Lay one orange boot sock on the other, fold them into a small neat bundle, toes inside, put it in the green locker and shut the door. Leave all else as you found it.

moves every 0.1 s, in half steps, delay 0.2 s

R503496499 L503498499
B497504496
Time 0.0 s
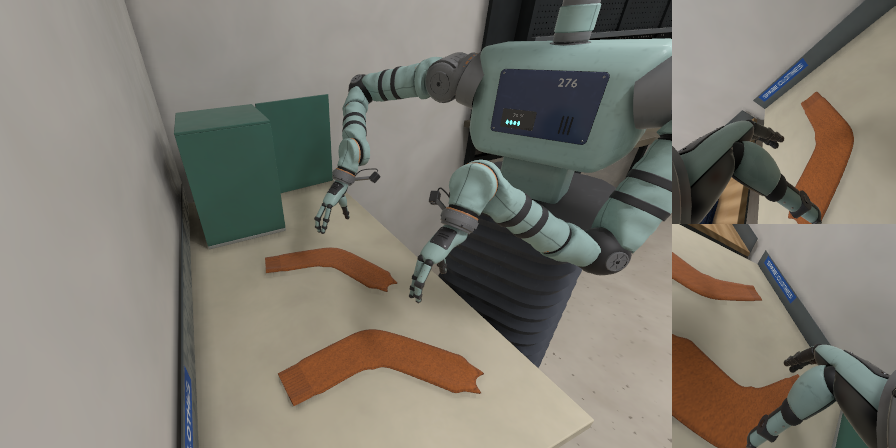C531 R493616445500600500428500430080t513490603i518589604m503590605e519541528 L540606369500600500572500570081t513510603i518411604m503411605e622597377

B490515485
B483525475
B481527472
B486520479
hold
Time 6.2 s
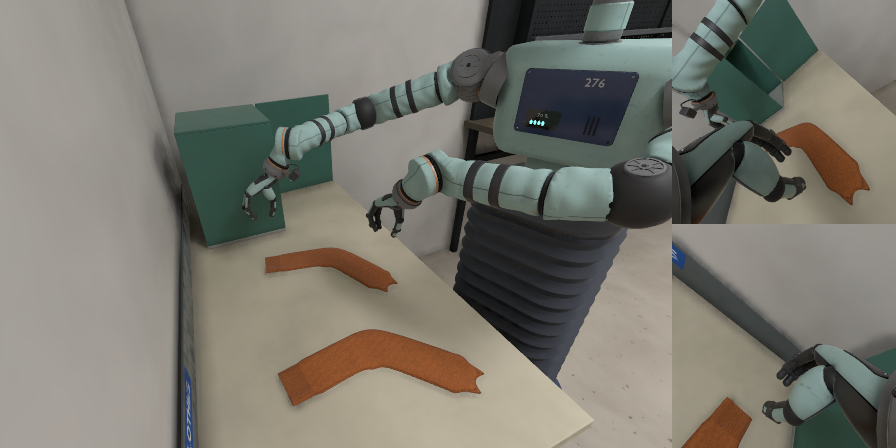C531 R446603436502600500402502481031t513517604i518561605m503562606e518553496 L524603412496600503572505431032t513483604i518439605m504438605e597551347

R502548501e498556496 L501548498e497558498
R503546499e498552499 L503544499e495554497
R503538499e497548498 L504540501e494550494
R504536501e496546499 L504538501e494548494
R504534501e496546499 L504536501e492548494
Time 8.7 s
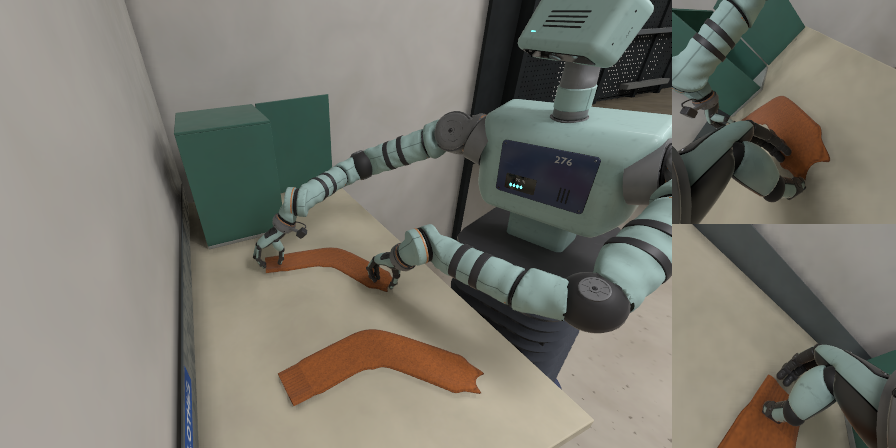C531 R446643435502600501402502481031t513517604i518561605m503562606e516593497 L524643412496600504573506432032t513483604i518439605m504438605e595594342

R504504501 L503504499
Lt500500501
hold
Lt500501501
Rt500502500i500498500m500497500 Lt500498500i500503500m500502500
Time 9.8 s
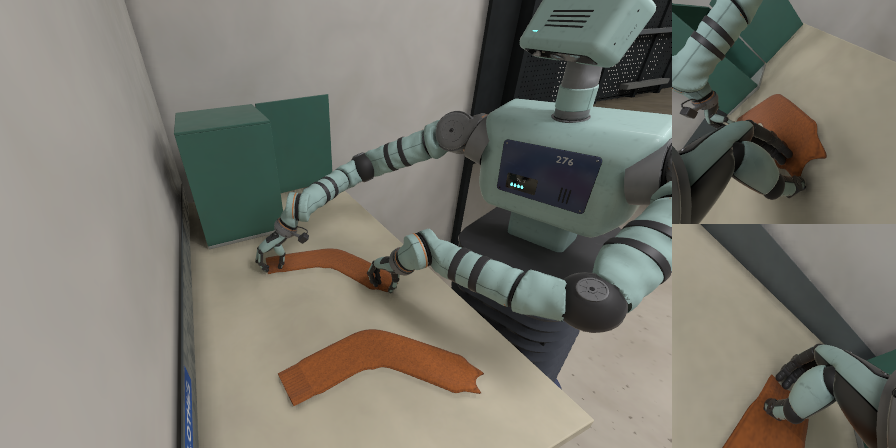C531 R447645435501600500402501481023t513521604i518557605m504556605e517595497 L524645412497600504573505431026t513482605i518444605m504443605e594595343

R509502501t500503501i500496501m500497501 L497504505t500492499i500506500m500505500
R509502501t500503500i500496500m500496500 L497506505t500492499i500506500m500505500
R508504503t500505500i500493500m500496501 L497506505t500492499i500506500m500505500
R508504503t500505500i500493500m500496501 L497504505i500506500m500505500
R508502503m500496501 L497504505t500493500i500507499m500505500
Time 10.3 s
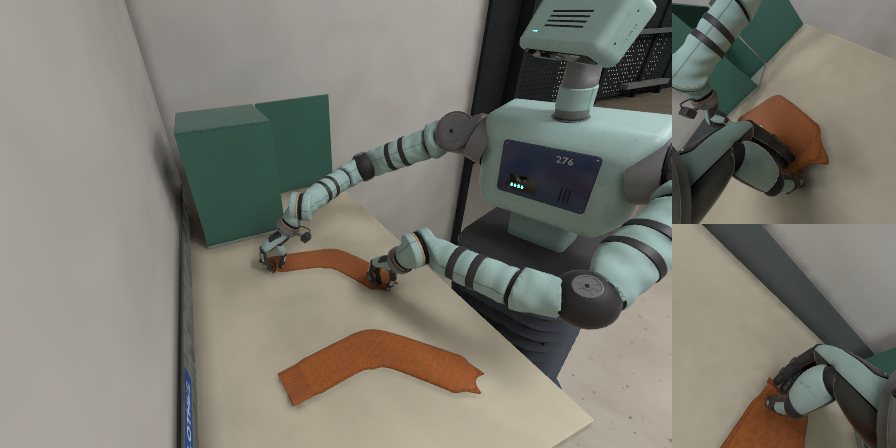C531 R449645435501600500402501481013t513525605i518552606m504550605e517595498 L523645413497600504573505431015t513478605i518451606m504450605e593595345

R508504503t499505500i500493499m500495500 L498504503t500494500i500507498m500505500
R507504500t499506500i500493499m500495500 L499504502t500494500m500505500
R506504502m500495500 L499504502t500492499m500505500
Rt500508499i500494498m500495500 Lt500491499m500505500
Rt500507498m500498499 Lt500491499m500503500
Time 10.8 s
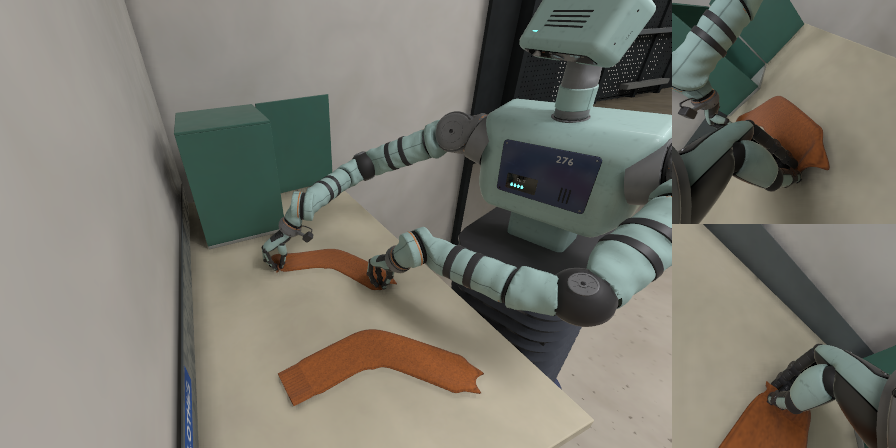C531 R450645435501600500402501481001t513529605i518544606m504544605e518595499 L522645414497600504573505431001t512473605i518461604m504458605e593595346

Rt501515496i499492497m500496498 Lt501492499
R503504499t502521493i498488495m500493496 Lt501491499
Rt502523491i498486494 Lt501491498i499500500m500501499
Lt502486495i499504498m500504498
Ri498486494 Lt502480492i499509496m501506497
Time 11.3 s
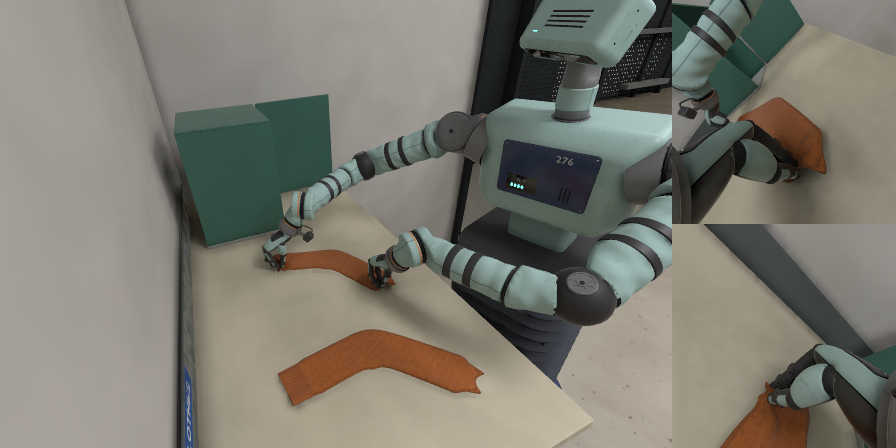C531 R450645436502600500402502481000t512530606i518542605m503543606e518595499 L522645414496600504573505431000t512468606i518460605m504462605e593595346

R502502501m502494497 Lt502480492i499511496
R504494501 L501494498t503482492
R507480497 L504480498
R508458491 L505460496500498500500
R513440484500498500500 L507440493
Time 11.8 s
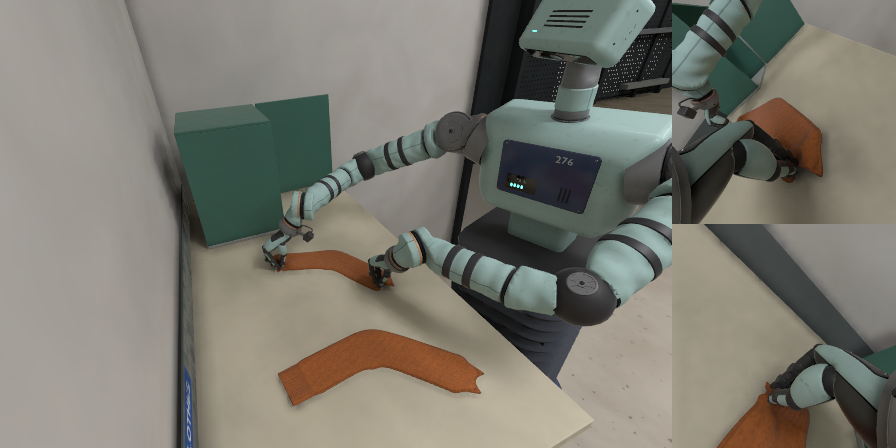C531 R450645435502600501402502481000t512530606i518541605m503541606e518595499 L522645414496600504573505431000t513464605i519460605m506464604e593595346

R518428473500496500500 L515430484500496500500
R520422458500494500500 L522426474500494500500
R522422448500494500500 L525424466500494500500t500499500i499498501m498494501
R523424443501492498500 L528422461500492500500
R527428437501490498500 L533428457500492500500
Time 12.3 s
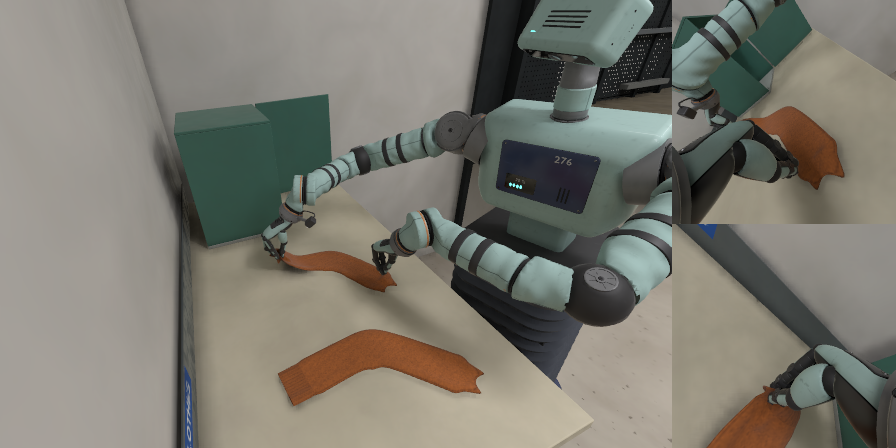C531 R454628428501600500403502477000t513530606i518541605m504541606e513588496 L525628409496600504575506434000t513464605i519460605m505464604e593585336

R532434430500490500500 L535436454501490498500t500497499i499501499
R534448419500490500500 L539448449501488498500
R538462413500488500500 L542462444499488497500
R542474408500486500500 L545476439498488499500i500501500
R542484403500486500500 L546484437500488500500t501497499i501500500
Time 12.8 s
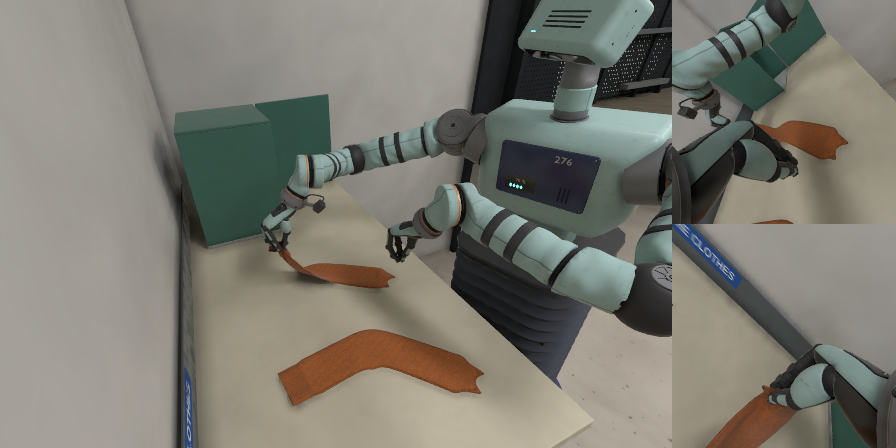C531 R460612411502600501405502470000t513530606i518541605m504541606e508584485 L532612398495600504581506441000t512465605i517458605m504459605e599577325

R543488402500486500500 L546488437501486498500
R545488403497486501500 L546490437499486497500
R544488404497486501500 L546492437498486499500
R541490409500488500500 L544492440500488500500
R532492430500490500500 L535492454501490498500
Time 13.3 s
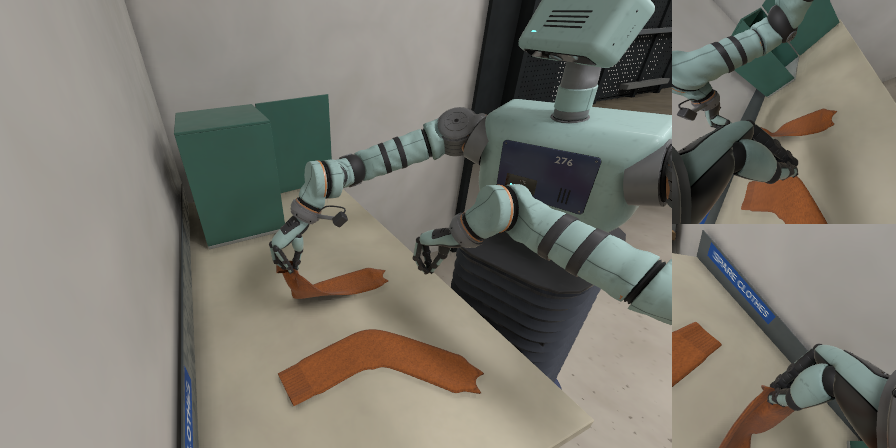C531 R471608384502600501410502457000t513530606i518541605m504541606e506585464 L544608381495600503587506451000t512465605i518459605m503459605e614573312

R523494455497492501500 L523496469499494497500t500497499i500499500
R512496479 L510498488
hold
L501496503500498500500
Li500499500
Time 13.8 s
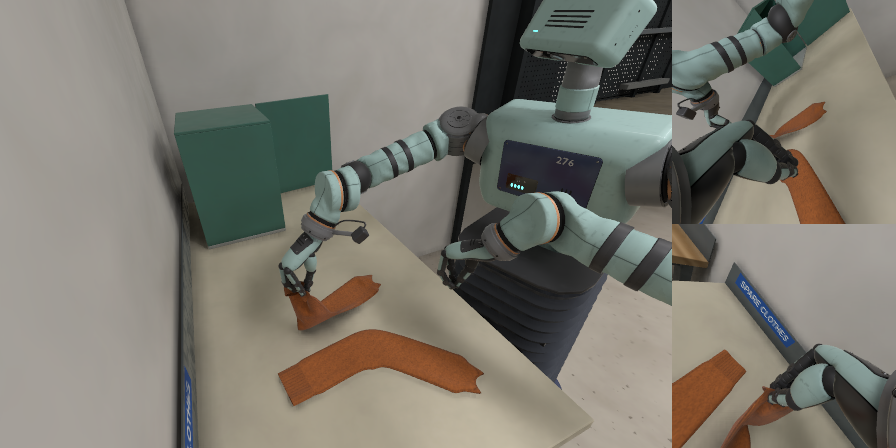C531 R478607367502600501413502450000t513530606i518541605m504541606e508584449 L552607370495600503591505458000t512465605i518459605m503459605e626571306

hold
R503496502
hold
hold
L502498504
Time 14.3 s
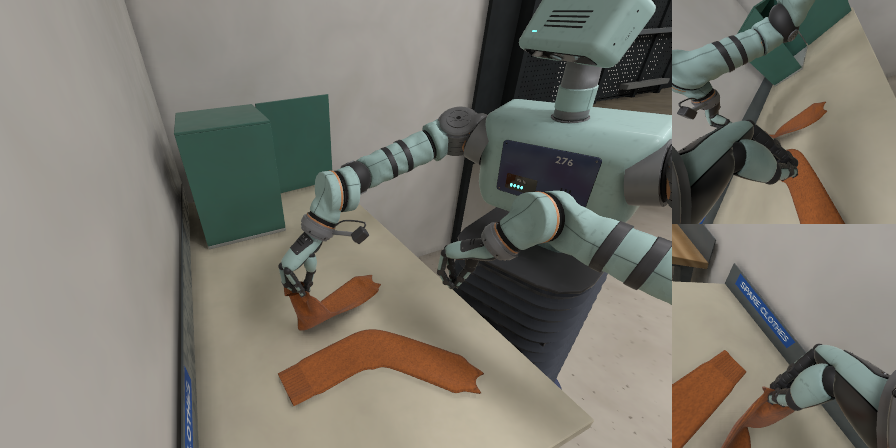C531 R478607367502600501413502450000t513530606i518541605m504541606e508584450 L552607370495600503591505459000t512466605i518459605m503459605e626570306

hold
hold
hold
hold
Lt500497499
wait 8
R503508499 L503508499
R502522497 L502522497500502500500
R503538492 L502540489
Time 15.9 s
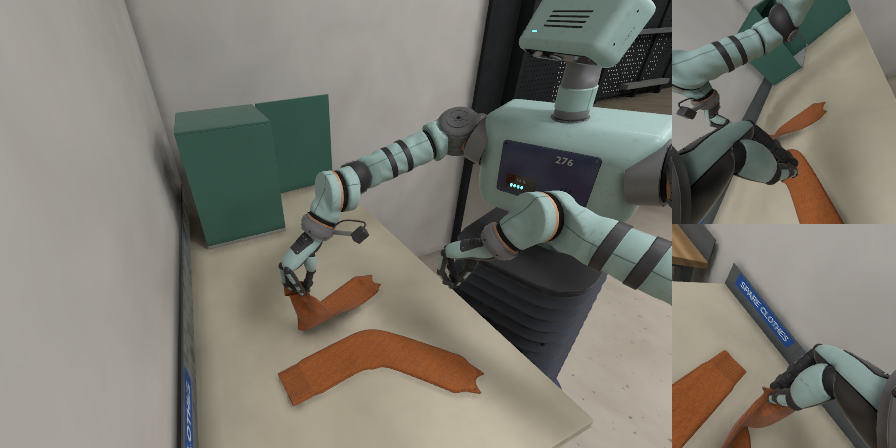C531 R478607367502600501413502450000t513530606i518541605m504541606e508584450 L552607370495600503591505459000t511466605i518459605m503459605e625571306

R504552486 L504554483t500498499
R505556477 L504558476
R505552470 L505554467m500500499
R506548461 L505550460t500496499m500501500
R505546456 L505546456t501496498
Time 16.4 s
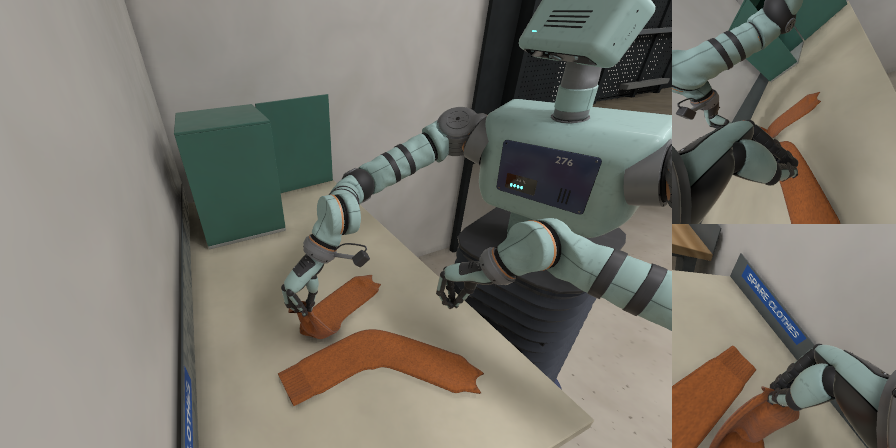C531 R479619364502600501413502450000t513530606i518541605m504541606e510589447 L552619366495600503591505458000t511466605i518459605m503459605e630579306

R504542454 L505542456m500501500
R505540456 L504540454
R504538457 L503540456t500495498i500500499
R503536459 L503538459
R504534462 L504536462
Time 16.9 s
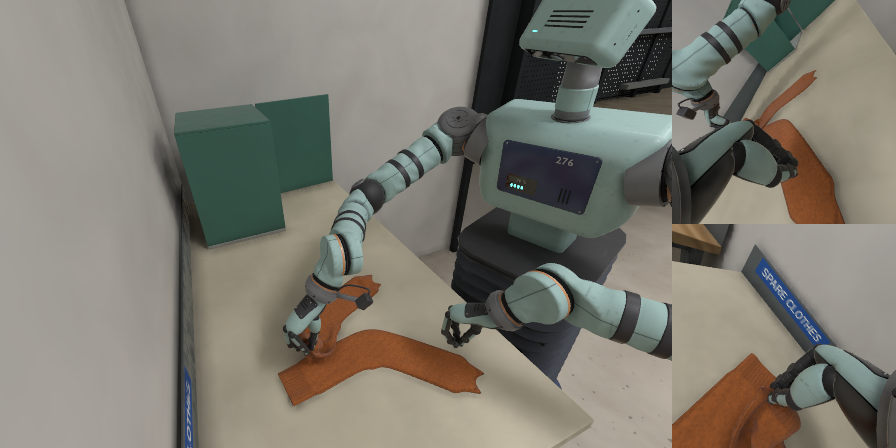C531 R479633351502600501413503450000t513530606i518541605m504541606e516592436 L553632354495600503591505458000t511466604i518459605m503459605e639584305

R503530466 L503532466i501499500
R503522481 L503522481
R503512492 L502512494
L500504500
hold
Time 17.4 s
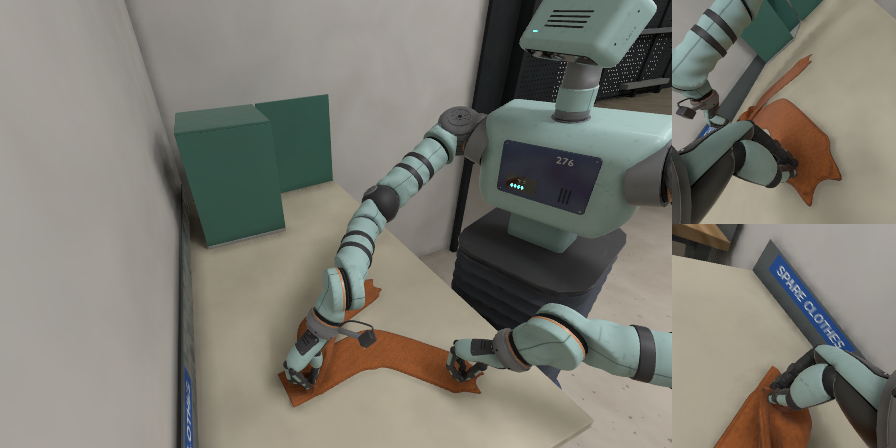C531 R480642342502600501413503450000t513530606i518541605m504541606e523591424 L553642344495600503591506458000t511466604i519460605m503459605e643587305

hold
Lt501496499
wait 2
R501498506
Li500498500
R501496506 L501496503
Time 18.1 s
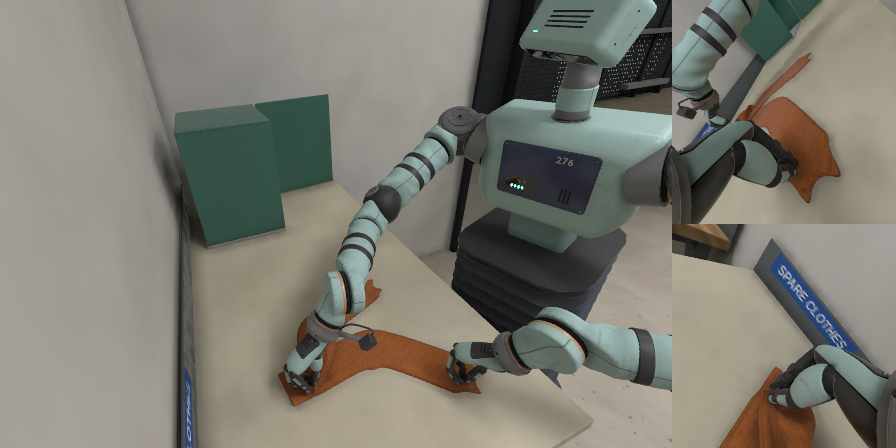C531 R480643341502600501413502450000t513530606i518541605m504541606e523591424 L553643344495600503591505458000t511466604i519460605m503459605e643588306

hold
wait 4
Rt502520493i498489495m500496497 Lt500498499i501497501m500499500
Rt501507497i500504501m499507500 Lt500508500i502487502m500489501
Rt500490499i500519502m500516501 Lt500521500i502476502m500480501
Rt500482499i499522501m500520501 Lt500525500i502473500m500478500
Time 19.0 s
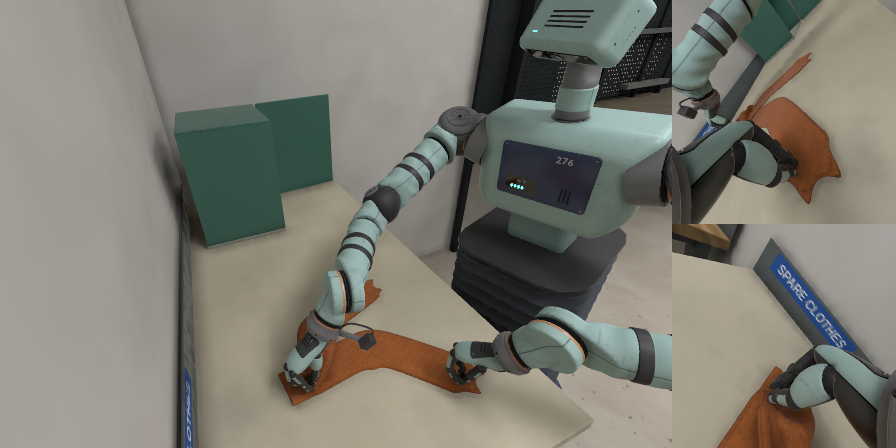C531 R480643342502600501413502450000t513530606i519541605m504541606e523591424 L553643344495600503591505458000t511466604i519459605m503459605e643588306

Rt500478499i497523498m500520499 Li500481499
Rt500487499i498513498m500513499 Lt501510500i498489498m500490500
Rt500495500i499506499m500506499 Lt501503500i498496499
Rm500502500 Li498499499m500497500
hold
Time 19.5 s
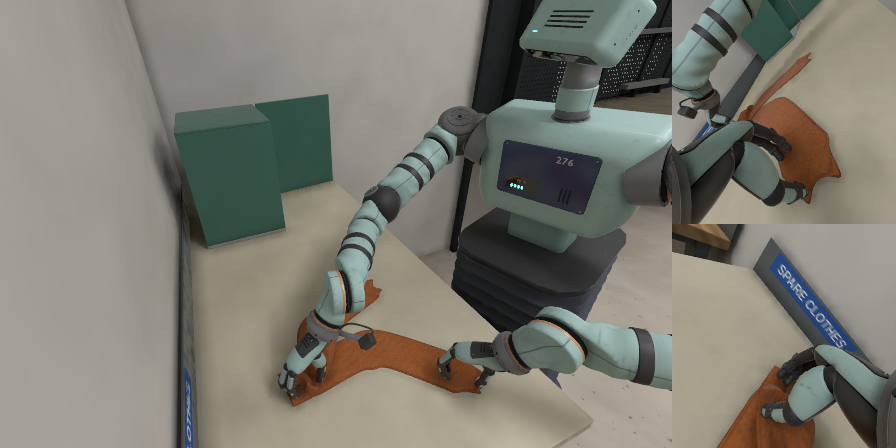C531 R480643342502600501413502450039t513513604i518565605m503564605e523591424 L553643344495600503591505458043t511490604i520432606m503436605e643588306

Lt500499500
Lt501499500i500501500
hold
R501496503 L503498502i500501500
R497496501 L507496500
R494496498 L508496498
R492494497 L510496499
R492494497 L511496498
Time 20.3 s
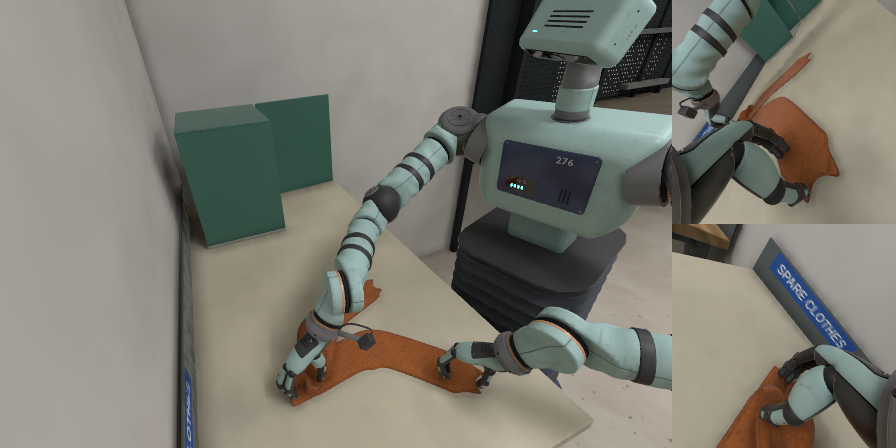C531 R479643342502600501413502450041t513512605i518566605m503566605e523591424 L554643344495600503591505458045t513490604i518432605m503433605e644588305

R494496498 L511496498
R494492498 L508494498
R494482498 L507488500
R494468506 L507480504
R496454521501500498500 L504476512
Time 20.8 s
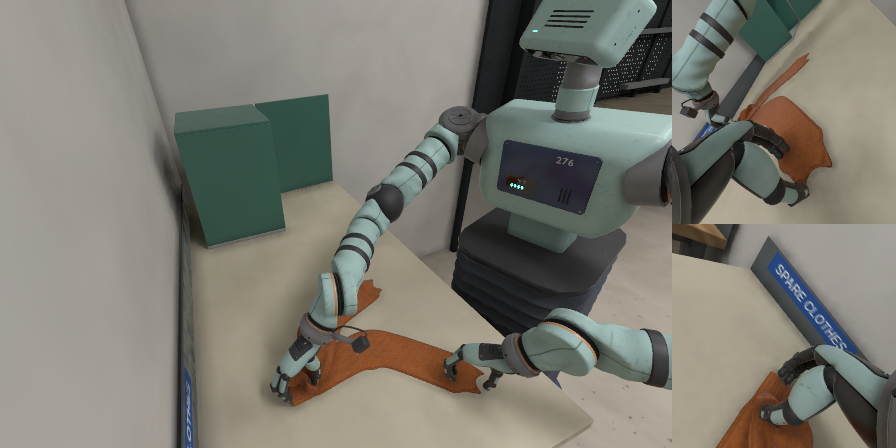C531 R477643340502600501413502450041t513512605i518566605m503566605e525589420 L556643343495600503591505458045t513490604i518432605m503433605e646587305

R496448531502500497500 L503478521501502503500
R496454531 L498486528
R499468523501500498500 L497492527
hold
R502494504
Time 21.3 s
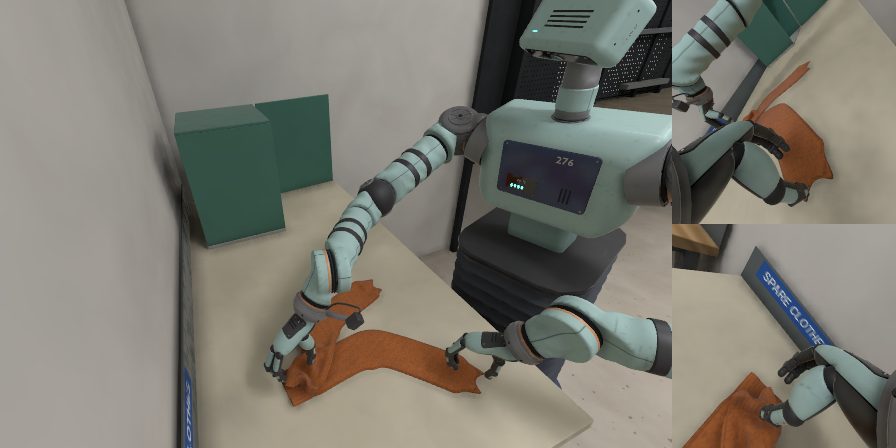C531 R475632344503600502413504450041t513512605i518566605m503566605e519587426 L557638346494600503590507457045t513490604i518432605m503433605e646585304

hold
hold
R497492508 L492496516t500498500i500501500
R494486513499500502500 L481494533500502500500
R488478521498500503500e485494519 L466490555498504499500
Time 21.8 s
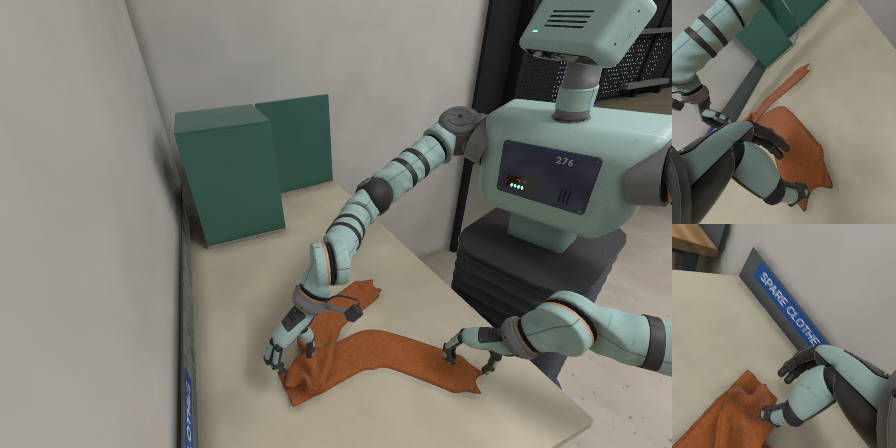C531 R475631345504600502413504450041t513512605i518566605m503566605e519587427 L557638348494600503590507457045t513490604i518432605m503433605e645586304

R485472526497500505500e481492526 L454488573498506499500
R483470529496500507500 L448488578499508497500
R484470528496500507500 L447488580499508497500
R487476523 L450490580498506499500
R493482514499500502500 L451492578500506500500
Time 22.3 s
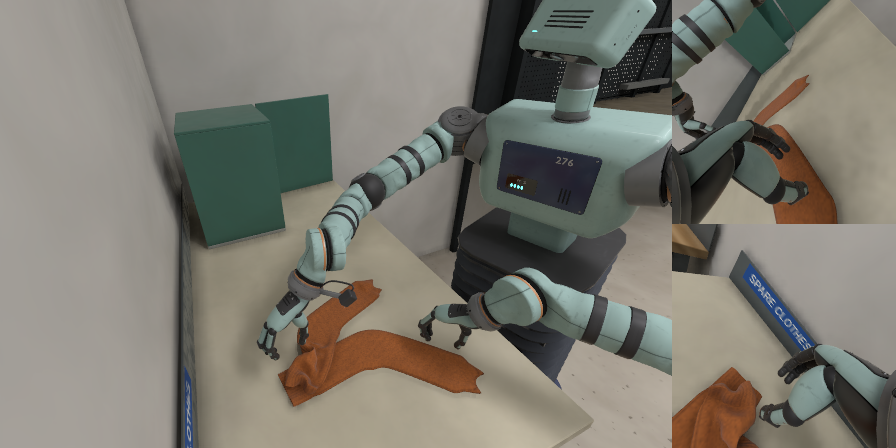C531 R471625351500600500413500450041t513512605i518566605m503566605e514587434 L546636363496600503588505453043t513488604i518433605m503433605e629589309

R498490506 L453496575500506500500
L453500572499506502500
R503496502 L454502570499506502500
L455504568500506500500
L456506567500506500500
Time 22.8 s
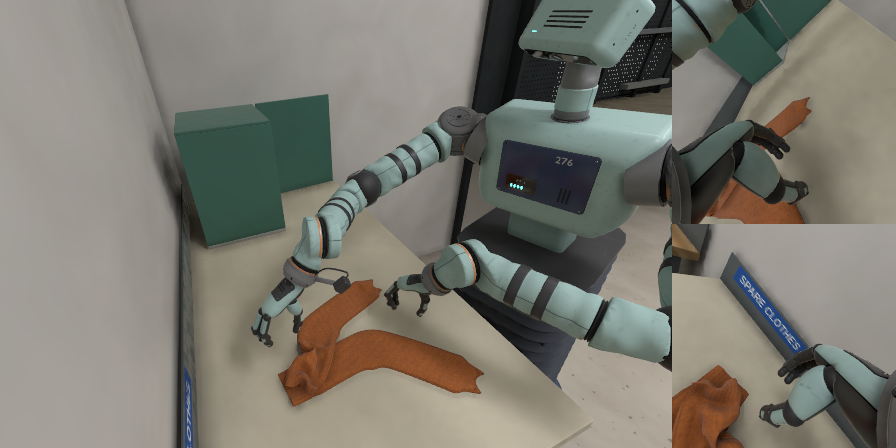C531 R469622354498600499413497450041t513512605i518566605m503566605e513586437 L532636384498600502585503448043t513488604i518433605m503433605e609591322

L456508562499504502500
L456508562499504502500
L460508560499504502500
L469504547501504503500
L481502528
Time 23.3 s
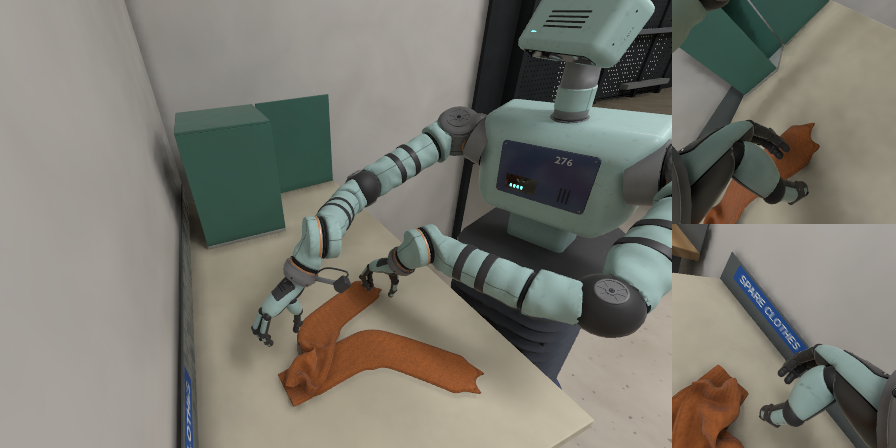C531 R469622354498600499413497450041t513512605i518566605m503566605e513586438 L519639402499600501582502443043t513488604i518433605m503433605e594591340

L491500513
hold
L503496499500500500500
hold
hold
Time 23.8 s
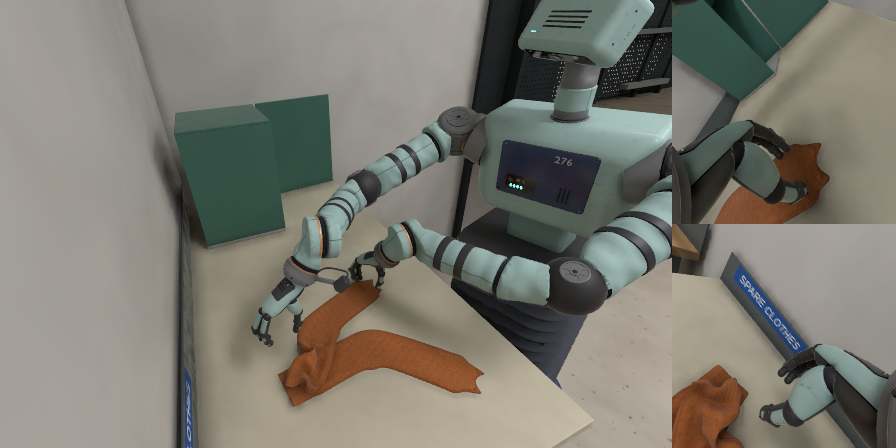C531 R469622354498600499413497450041t513512605i518566605m503566605e513586437 L514640410498600502581502442043t513488604i518433605m503433605e590591348

hold
hold
R504496498 L504496498
L505496496
hold
hold
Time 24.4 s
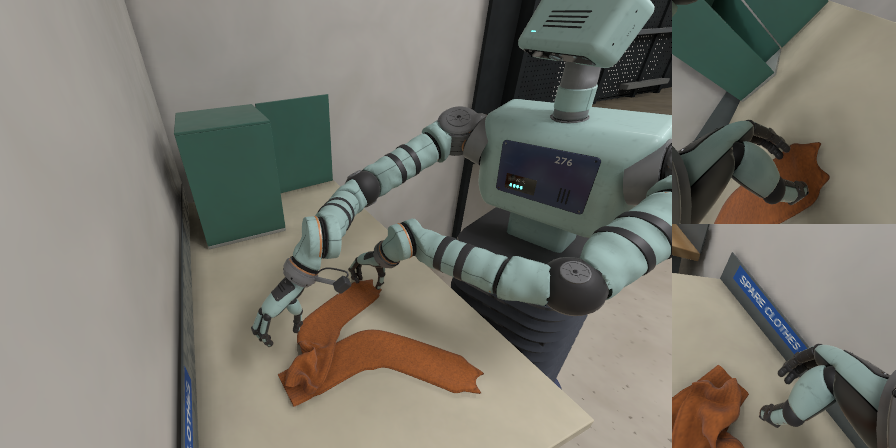C531 R469622354498600499413497450041t513512605i518566605m503566605e513586437 L514640409498600501581502442043t513488604i518433605m503433605e590591348

hold
L501510503
L498522503
L497524501
L500520500
L503510499
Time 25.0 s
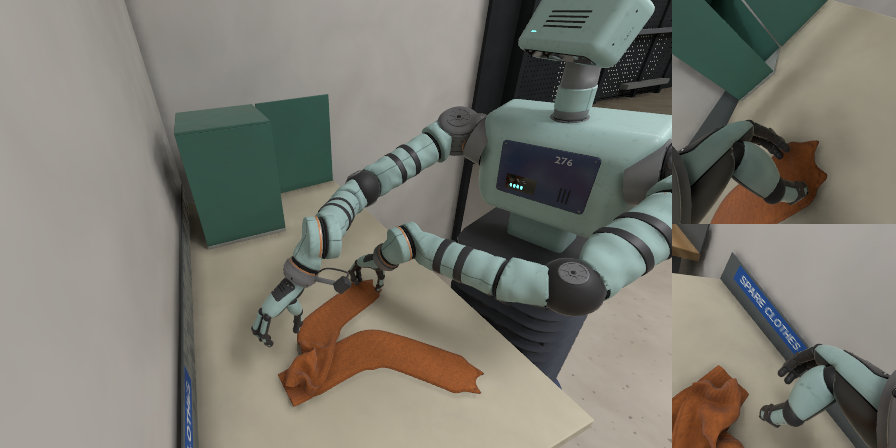C531 R469622354498600499413497450041t513512605i518566605m503566605e513586437 L514643409499600501581502442043t513488604i518433605m503433605e590592349

hold
hold
Lm500501500
Lt500498500i500503500m500503500
Lt500495500i500505500m500505500
L503502499
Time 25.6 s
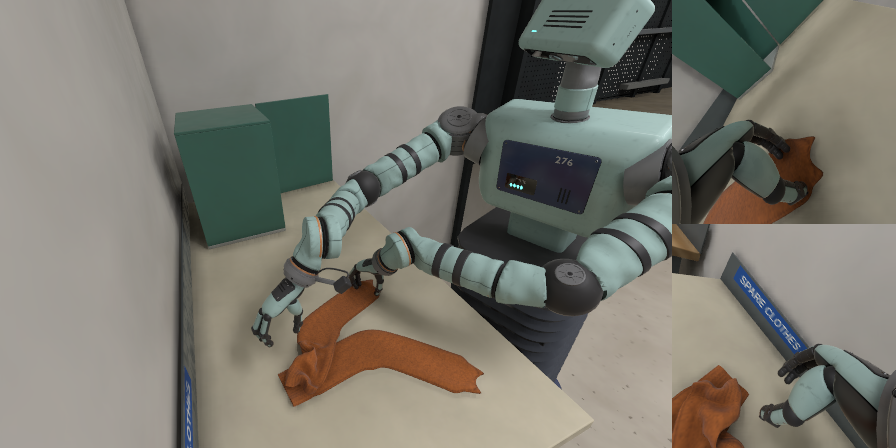C531 R469622354498600499413497450041t513512605i518566605m503566605e513586437 L513645409499600501581502442042t513488604i518433605m503433605e590593350

Li500505500m500505500
Lt500496500i500505500m500505500
Li500505500m500505500
Lt500496500i500505500m500505500
Li500505500m500505500
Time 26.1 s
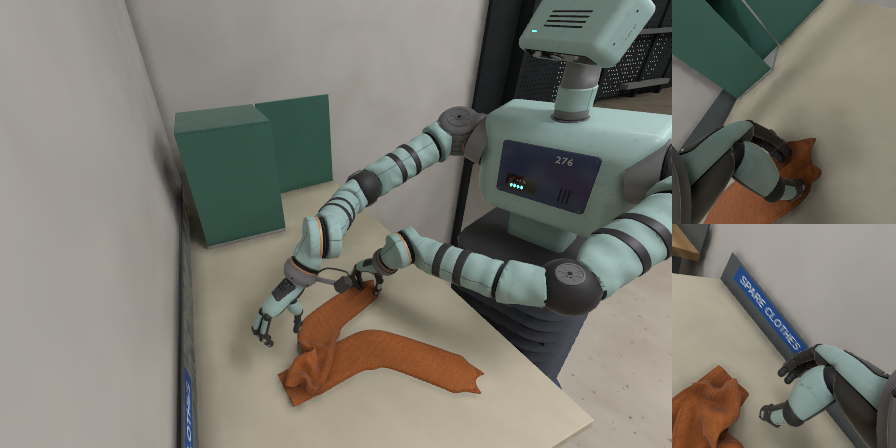C531 R469622354498600499413497450041t513512605i518566605m503566605e513586437 L513645410498600501581502442032t512484604i518440605m503440605e590593350

Lt501496500i500505500m500504500
Lt501496500i500505500m500504500
Lt500496500i500505500m500504500
Lt500496500i500506500m500504500
Lt500496500i500506500m500504500
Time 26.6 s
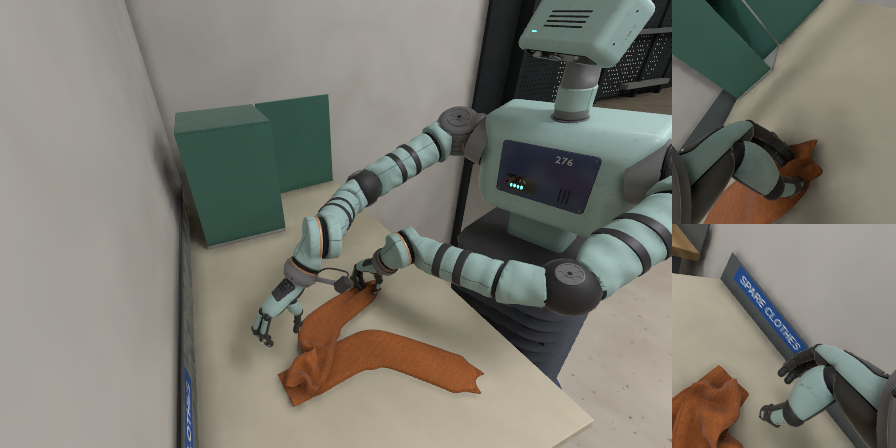C531 R469622354498600499413497450041t513512605i518566605m503566605e513586437 L513645410498600502581502442022t512481604i518447605m503446605e590593350

Lt500495500i500506500m500504500
Lt500495500i500506499m500504500
Lt500495500i500506499m500504500
Lt500495500i500506499m500504500
Lt500495500m500504500
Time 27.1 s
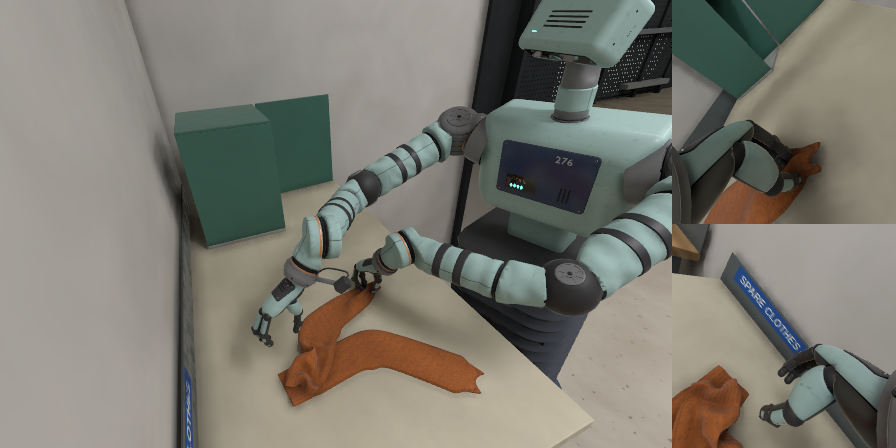C531 R469622354498600499413497450041t513512605i518566605m503566605e513586437 L513645410498600502581502442009t512475604i518455605m503452605e590593350

Lt500495500i500504499m500504500
Lt500495500m500504500
Li500503499m500505500
Lt500499499m500505500
Lt501494499i499501500m500501500
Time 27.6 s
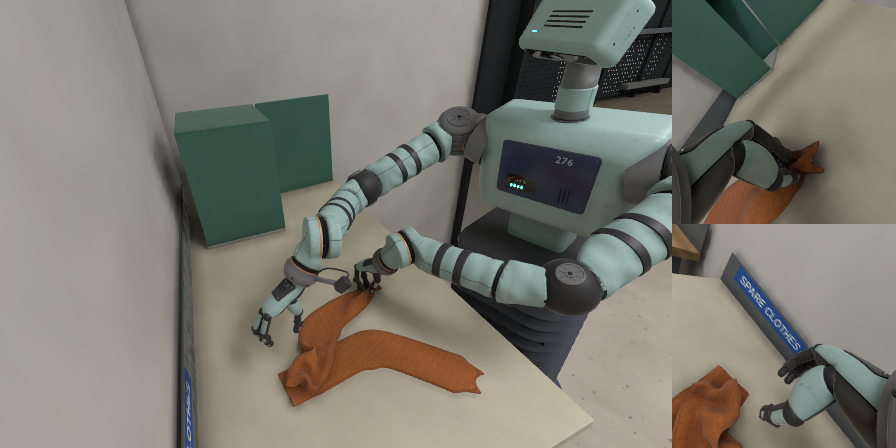C531 R469622354498600499413497450041t513512605i518566605m503566605e513586437 L513645410498600501581502442002t512472605i518459605m503457605e590593350

Lt501487496i498505498m500502498
Lt502481494i498509496m501503497
Lt502480493i498511495m501505497
hold
hold
hold
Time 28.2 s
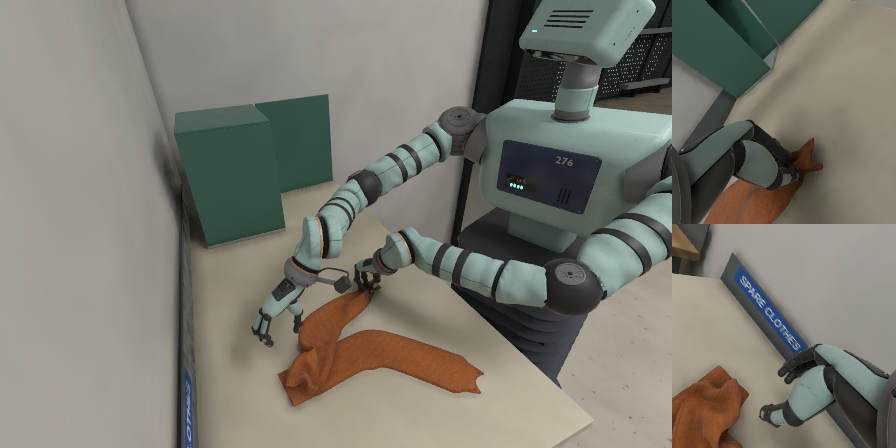C531 R469622354498600499413497450041t513512605i518566605m503566605e513586437 L513645410498600502581502442000t511471605i515458605m504459605e590593350

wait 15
L508496496499502502500
L513490492499504502500
L520478487502508501500
L529466481502512501500
L535458475500518500500
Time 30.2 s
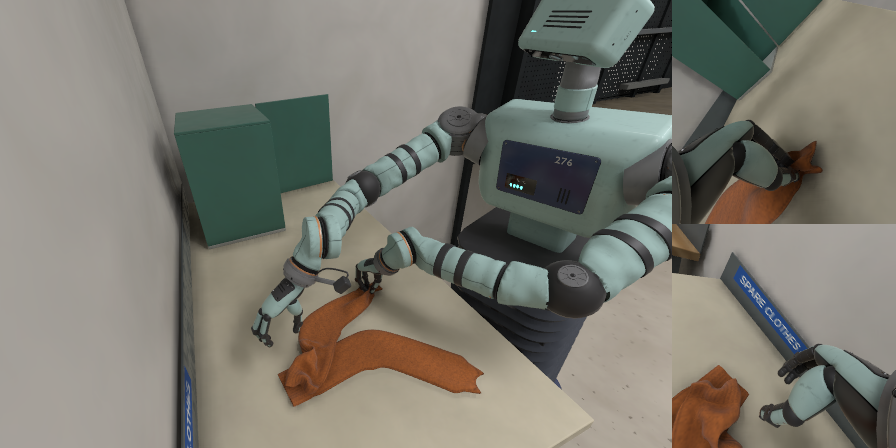C531 R469622354498600499413497450041t513512605i518566605m503566605e513586437 L514645409498600501580502441000t511471605i514458605m504459605e591593348

L538456468500522500500
L540456462501526498500
L539456459499528497500
L540456457499530497500
L539456459501528498500
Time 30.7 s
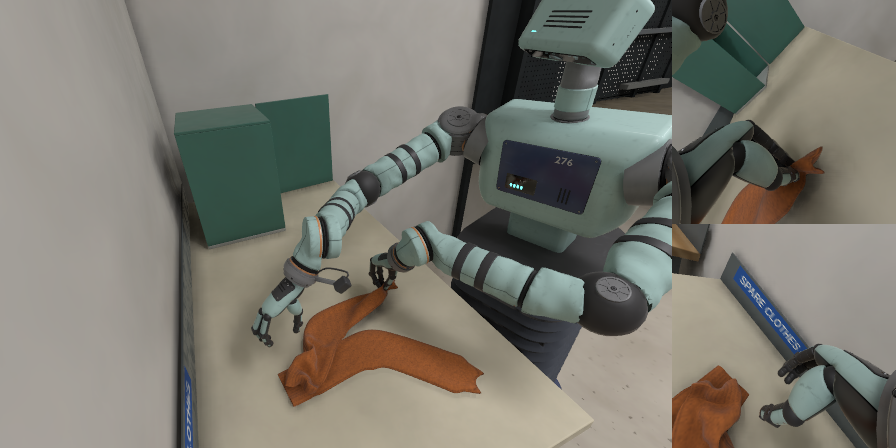C531 R469622354498600499413497450041t513512605i518566605m503566605e513586437 L523635401497600502569503427000t511470605i514458605m504459605e595589336

L530466469500522500500
L520476480500514500500
L511486491501508498500
hold
hold
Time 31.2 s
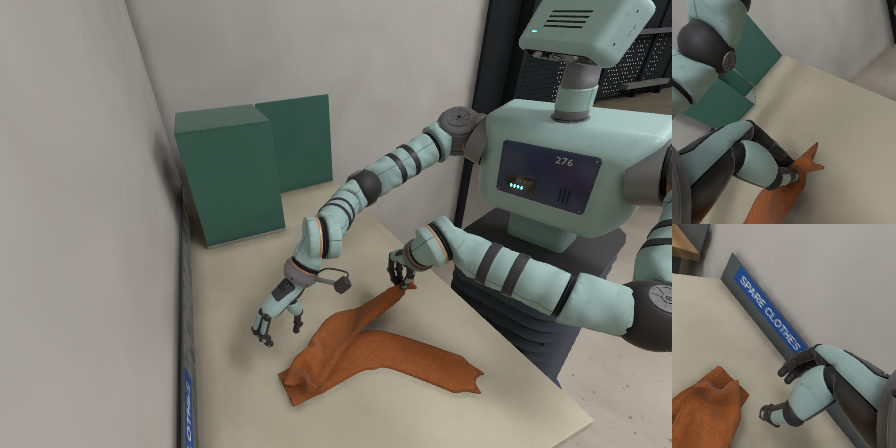C531 R469622353498600499413497450041t513512605i518566605m503566605e513586437 L531626392498600502552503414000t511470605i514458605m504459605e601584326

hold
hold
hold
R504506498499498504500
R503516492497496508500 L503498499
R503530485494494508500
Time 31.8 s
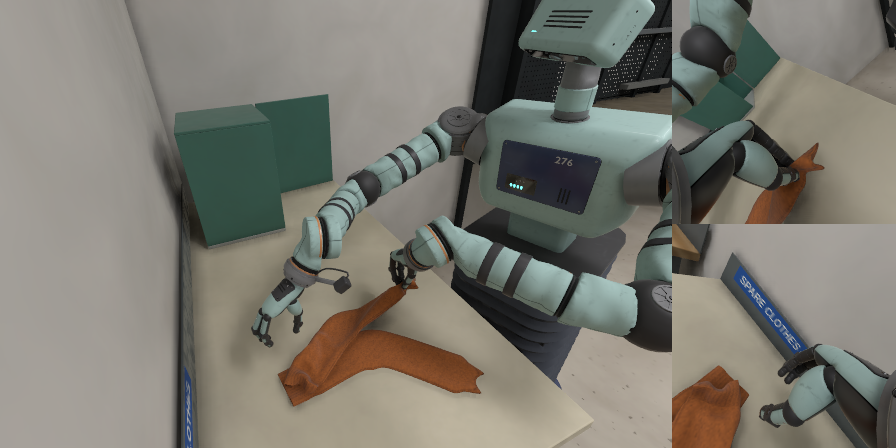C531 R469622353498600499413497450041t513512605i518566605m503566605e513586437 L532625391499600503550503414000t511470605i514458605m504459605e601584326

R503544481492494512500
R503550481492492512500
R504548483492492512500
R503542488494496508500
R502536494497498505500
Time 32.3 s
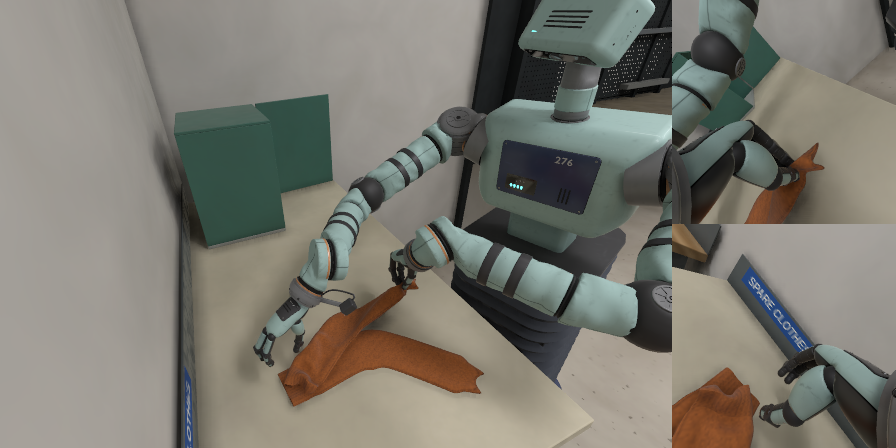C531 R469632349489599494417487446041t513512605i518566605m503566605e515591436 L532625391499600503550503414000t511470605i514458605m504459605e601584326

R504528498
R504522501 L503494499
R502514504 L506488492500504500500
R503508502 L510478481500510500500
L515464467500516500500
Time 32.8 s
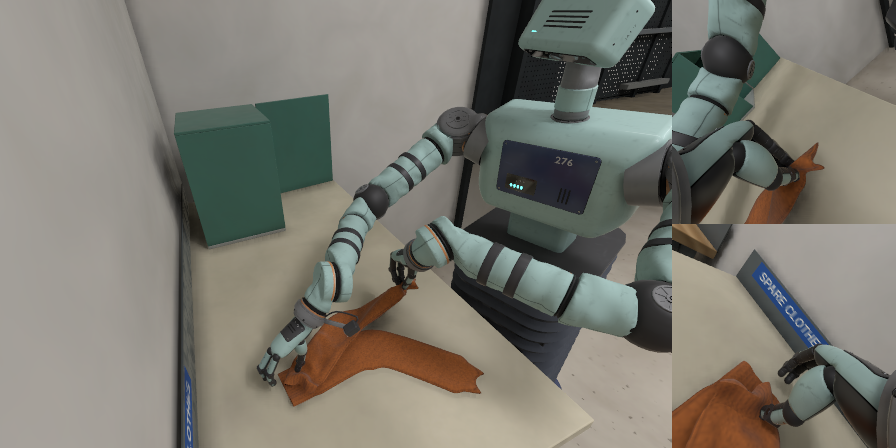C531 R469642347485598491419483444041t513512605i518566605m503566605e518595435 L532625391499600503550503414000t511470605i514458605m504459605e601584326

R502500501 L518454454500522500500
L522456445500526500500
L525464440500528500500
L526478438498528499500
Rt500500499 L528494439498528499500
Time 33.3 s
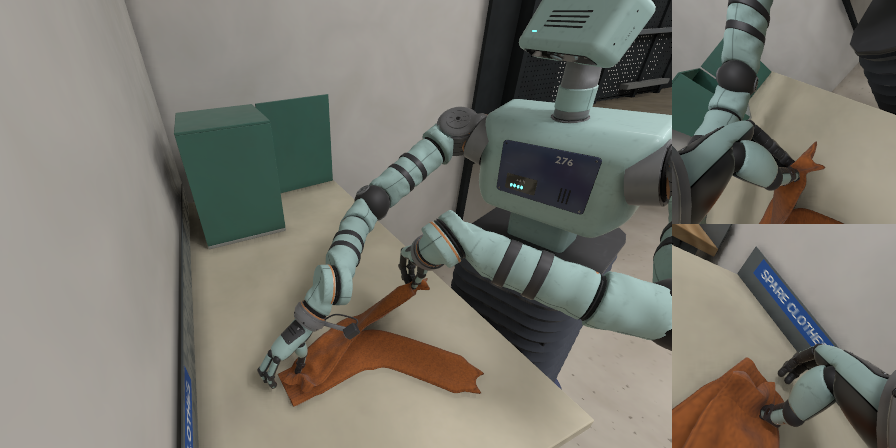C531 R469644347485598491419483444041t513513605i518566605m503566605e519595434 L536616381499600503535503406000t511470605i514458605m504459605e604579321

L530508443500528500500
L531520446501526498500
Rt500501500 L528528454499524497500
L525534459498520499500
L522538467498516499500
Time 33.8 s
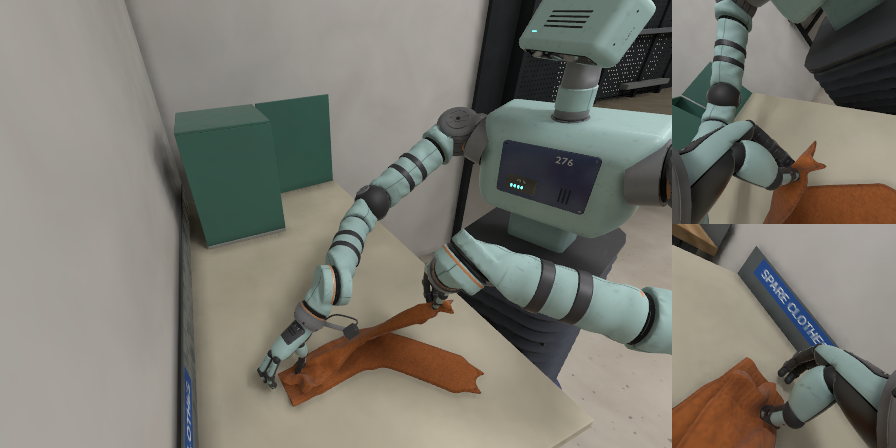C531 R469644347485598491419483444041t513512604i518566605m503566605e519595434 L543616365499600503510503401000t512470605i514458605m504459605e611579316

L520538470498514499500
L517536475500512500500
Rt500500501 L516536479500510500500
L514536483498508499500
L511532483498506499500
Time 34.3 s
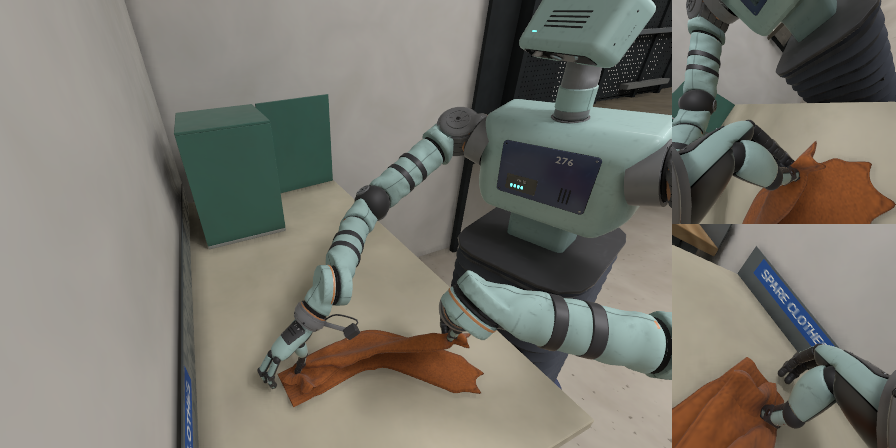C531 R469644347485598491419483444040t513513604i518566605m503566605e519595434 L548627355500600503494503400000t512470605i514458605m504459605e615584315

L509524489499504502500
L506516494499504502500
L504506498
hold
hold
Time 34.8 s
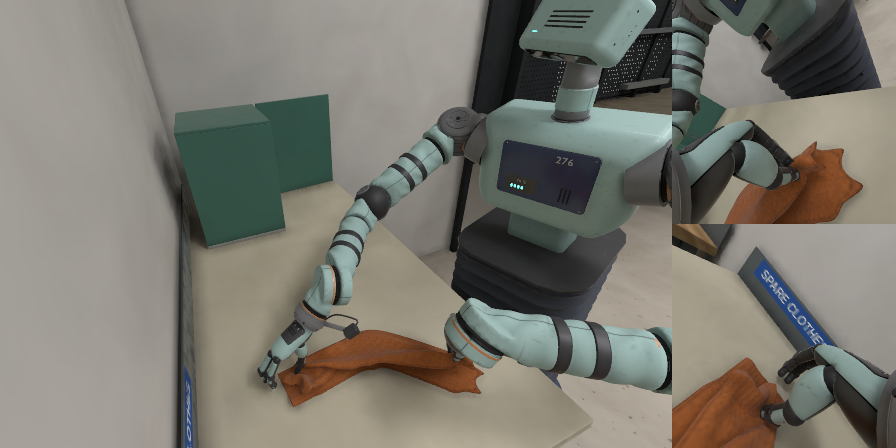C531 R469644347485598491419483444040t513513605i518566605m503566605e519595434 L551635351500600503488503401000t512470605i514458605m504459605e617588315

hold
hold
L499498502
Rt500500499
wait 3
L502502501500502500500
